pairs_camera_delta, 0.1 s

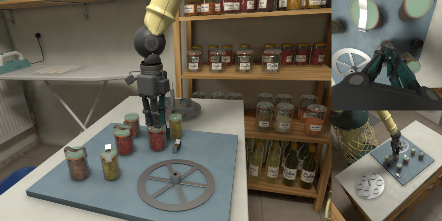R -32 29 725, 5 93 37, 56 -34 76, 13. Base. Camera 410, -6 -93 -37

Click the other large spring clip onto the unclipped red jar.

position x=+0 y=+0 z=+0 grip=+15
